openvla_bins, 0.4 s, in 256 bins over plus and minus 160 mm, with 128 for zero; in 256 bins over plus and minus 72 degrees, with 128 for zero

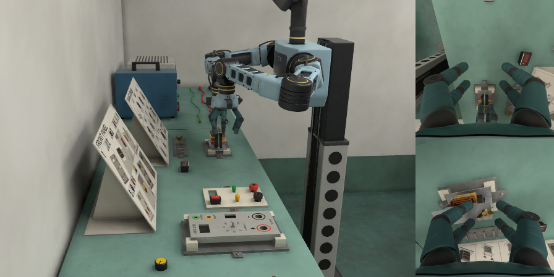R 46 -44 1819, -1 95 31, -7 31 -95, 37, tips 18 -27 131, 19 27 132, -19 27 131, -19 -27 131. L 64 -34 1626, -1 95 31, -100 2 -9, 55, tips 19 36 131, 19 -35 131, -19 -35 131, -19 36 131. Base. Camera 635, 1 -95 -31

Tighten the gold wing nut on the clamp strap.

126 129 125 128 61 107 85 128 128 128 128 128 128 128 128 128 128 128 128 128 128 128 128 128 128 128 128 128 128 128 128 128 128 128 128 128 128 128 128 128 128
